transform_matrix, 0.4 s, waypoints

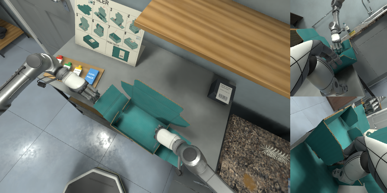R 605 -265 30, 42 -7 -90, 17 98 0, 0, tips 17 42 134, 26 56 135, 7 55 134, -11 54 130. L 639 134 83, -9 -49 -87, 15 85 -50, 49, tips 13 -18 134, 25 -84 136, 6 -82 135, -11 -84 132. Base. Camera 452 -132 738, 41 2 -91, 31 -94 12
right matrix: -0.890 0.174 0.422 0.605 0.159 0.985 -0.071 -0.265 -0.428 0.004 -0.904 0.030; gripper: 0.000; thumb: 0.017 0.042 0.134; index: 0.026 0.056 0.135; middle: 0.007 0.055 0.134; ring: -0.011 0.054 0.130
left matrix: -0.984 0.153 -0.086 0.639 0.176 0.854 -0.489 0.134 -0.001 -0.496 -0.868 0.083; gripper: 0.049; thumb: 0.013 -0.018 0.134; index: 0.025 -0.084 0.136; middle: 0.006 -0.082 0.135; ring: -0.011 -0.084 0.132
base: 0.000 0.000 0.000

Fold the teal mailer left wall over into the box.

right matrix: -0.894 0.171 0.415 0.605 0.156 0.985 -0.069 -0.265 -0.420 0.004 -0.907 0.026; thumb: 0.019 0.075 0.118; index: 0.021 0.037 0.126; middle: 0.006 0.048 0.132; ring: -0.011 0.052 0.129
left matrix: -0.984 0.156 -0.084 0.629 0.177 0.874 -0.452 0.079 0.003 -0.459 -0.888 0.100; gripper: 0.051; middle: 0.007 -0.086 0.136; ring: -0.011 -0.085 0.132
